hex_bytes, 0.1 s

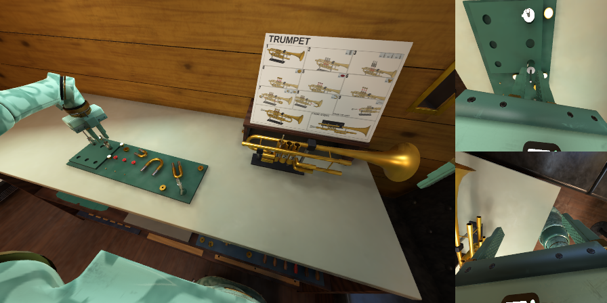R 423 282 109, 0 100 -1, 26 -1 -97, 110. L -513 442 473, 0 100 0, 54 0 84, 18. Base. Head 15 48. Camera 523, 0 74 67, 100 0 0

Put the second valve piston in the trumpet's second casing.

800800800800800800000800800800800800800D50800800800800800
